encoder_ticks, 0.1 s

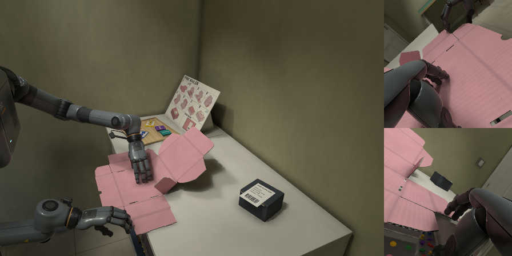R joints -45 14 -16 118 -79 -22 94, 395 -255 0, 55 -9 -83, 79 -28 55, 60, tips 17 9 123, 27 85 124, 6 85 125, -16 85 121. L joints 38 36 -48 98 75 -63 -40, 522 13 17, 2 -3 -100, -2 100 -3, 96, tips 17 11 121, 29 -106 124, 6 -107 125, -18 -107 121. Torso joints 632. Base. Camera 326 -946 681, 39 82 -42, 91 -41 3
1538,2204,1862,3389,1153,1803,3120,60,17,9,123,27,85,124,6,85,125,-16,85,121,2475,2457,1499,3164,2899,1329,1595,96,17,11,121,29,-106,124,6,-107,125,-18,-107,121,632,0,0,2048

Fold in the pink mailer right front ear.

1549,2196,1849,3385,1163,1794,3098,60,17,8,123,27,85,124,6,85,125,-16,85,121,2483,2446,1481,3139,2886,1322,1603,86,17,8,122,29,-107,124,6,-102,127,-18,-107,121,631,0,0,2048
